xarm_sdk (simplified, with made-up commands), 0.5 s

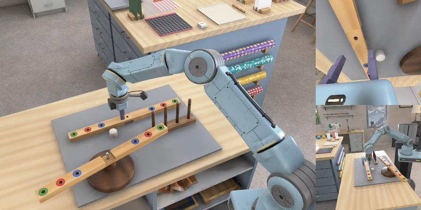R 532 -440 71, 0 0 -100, -36 93 0, 58. Base. Camera 458 428 882, -6 -75 -66, -100 9 -1
arm.set_servo_cartesian([532.1, -439.9, 70.6, -179.8, -0.2, -159.1])
arm.set_gripper_position(686)
base.move(0.0, 0.0, 0.0)

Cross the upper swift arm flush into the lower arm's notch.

arm.set_servo_cartesian([535.7, -443.1, 36.0, -179.9, 0.3, -159.1])
arm.set_gripper_position(544)
